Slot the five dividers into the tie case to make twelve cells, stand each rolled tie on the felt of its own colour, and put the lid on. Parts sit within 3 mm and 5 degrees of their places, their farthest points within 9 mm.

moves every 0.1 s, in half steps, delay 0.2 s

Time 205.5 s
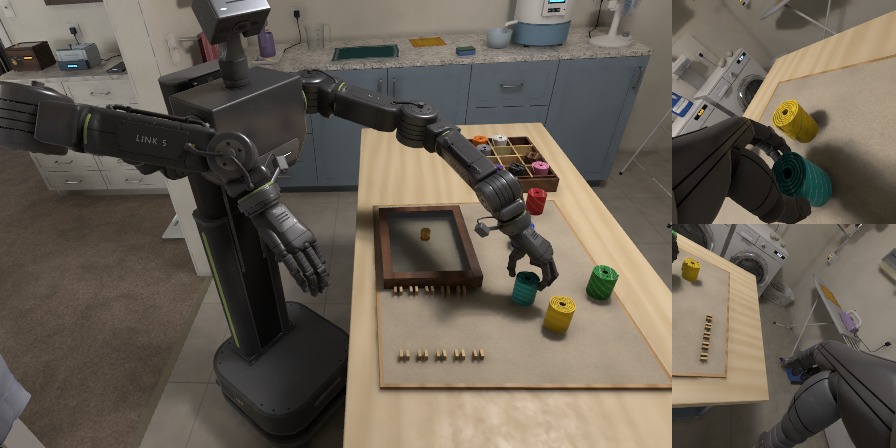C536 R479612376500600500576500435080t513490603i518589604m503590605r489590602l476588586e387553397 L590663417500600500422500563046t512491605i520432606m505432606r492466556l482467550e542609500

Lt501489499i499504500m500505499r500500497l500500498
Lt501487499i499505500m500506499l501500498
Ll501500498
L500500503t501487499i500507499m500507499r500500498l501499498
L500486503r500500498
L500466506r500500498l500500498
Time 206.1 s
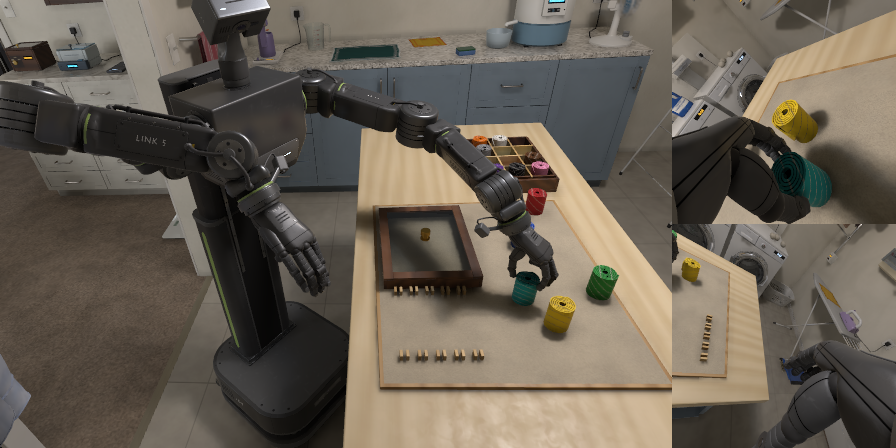C536 R479612376500600500576500435080t513490603i518589604m503590605r489590602l476588586e387553397 L590663417500600500422500563044t513489605i520432606m505432605r492466553l483467547e542609500

L501434513e516460520
L503408527t501487498i499505499r500500498l500500498
L511398558500498500500
L518404590500496500500
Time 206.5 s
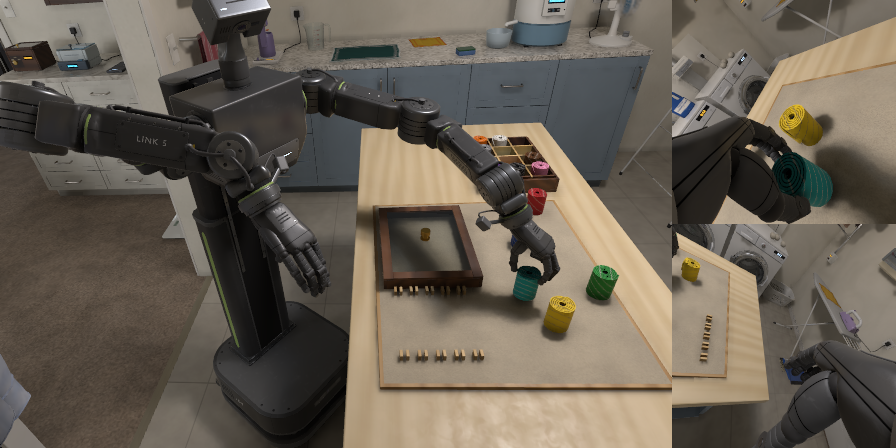C536 R479612376500600500576500435080t513490603i518589604m503590605r489590602l476588586e387553397 L591655418500600500422500563044t513490605i520433605m506433605r492466550l482467545e544605503

L527428620500494500500i499506500r500499498l500499498
L532452640499492501500
L534474654499492501500e529484643
L534490660501492501500
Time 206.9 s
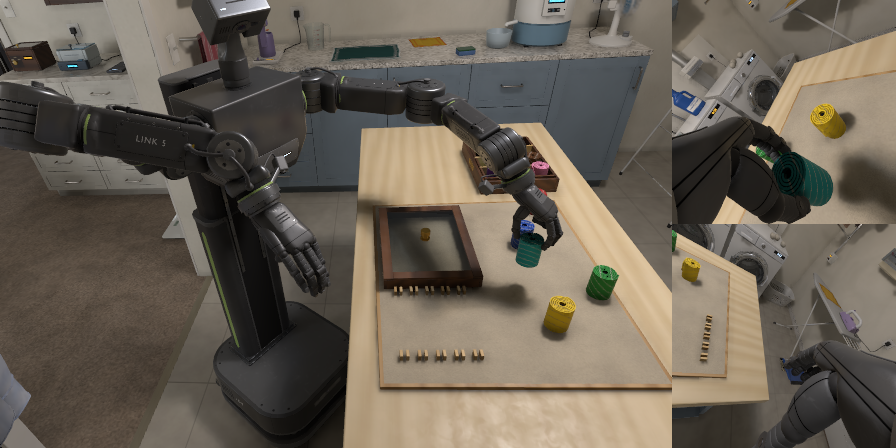C536 R479612376500600500576500435080t513490603i518589604m503590605r489590602l476588586e387553397 L594643433501600500421501561044t513489604i520432605m506433605r492466548l482466543e550599519

L535498661501492501500
L535502661501492501500i500506499r500499499l500499500
L535502661
L535502661500494500500
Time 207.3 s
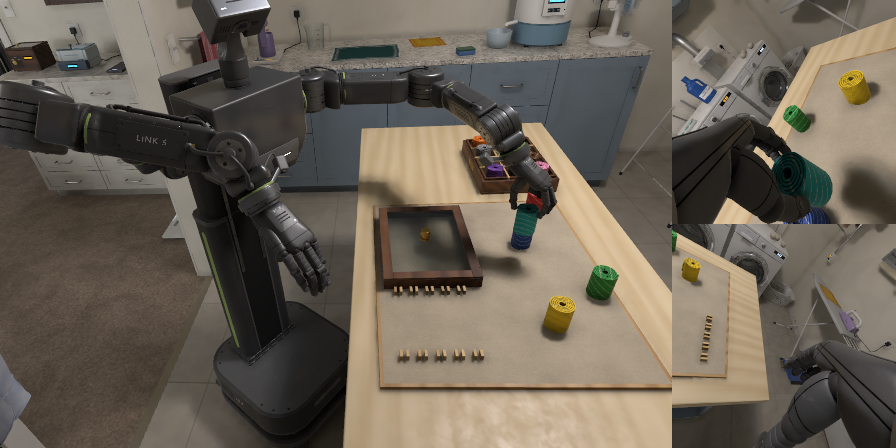C536 R479612376500600500576500435080t513490603i518589604m503590605r489590602l476588586e387553397 L599641453500600500419500558044t513489604i520432606m506433605r492466548l482465543e552598535

L534500660500492500500
L534500660500492500500e469494613
L534502660501492501500e465492606
L532502658501492501500
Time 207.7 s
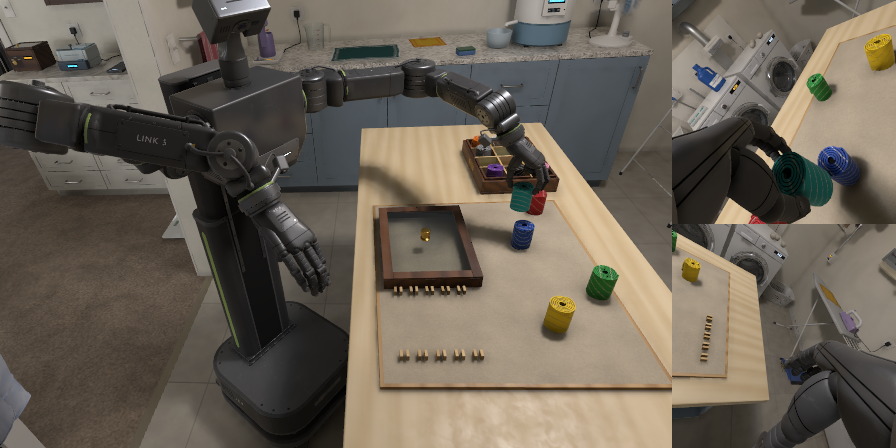C536 R479612376500600500576500435080t513490603i518589604m503590605r489590602l476588586e387553397 L605641477500600499417501555044t513489604i520433605m506433605r492465547l482465543e550599555

L534502660501492501500
L534500657500492500500
L535500658500492500500
L534500657500492500500
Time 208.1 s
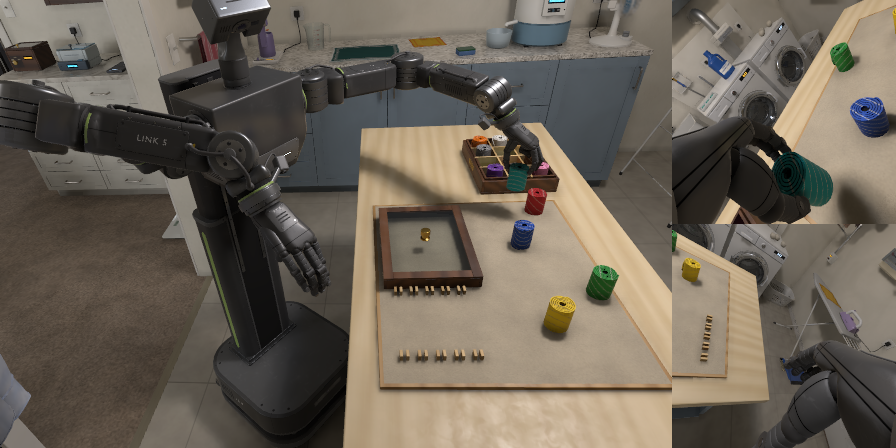C536 R479612376500600500576500435080t513490603i518589604m503590605r489590602l476588586e387553397 L610642501500600500414500552044t513489604i520433605m506433605r492465547l482465543e545598571

L534500660
L532500658501494499500
L534500660501492499500
L532500658501492499500
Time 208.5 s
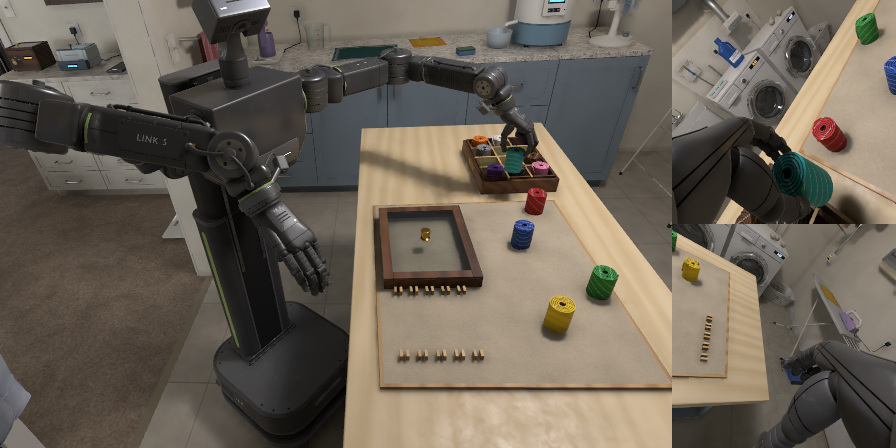C536 R479612376500600500576500435080t513490603i518589604m503590605r489590602l476588586e387553397 L616642527500600499412500548044t513489604i520433605m506433605r492465547l482465543e536598584

L534502657500492500500
L534504654500494500500
L531510646500494500500
L526516628501494499500
